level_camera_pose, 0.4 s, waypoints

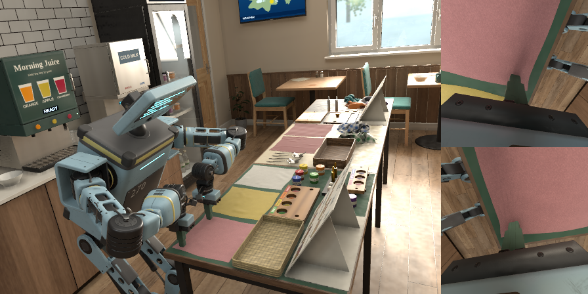R -235 756 1119, -1 100 0, 89 1 -45, 0. L -138 756 1295, -1 100 1, -89 -1 46, 0. Base. Camera 769, -4 33 94, 99 12 0
R441689530499600500589501455000 L466689574499600501411499546000 B500500500

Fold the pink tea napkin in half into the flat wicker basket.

R442689530500600500589501455004 L466689574499600501411499546003
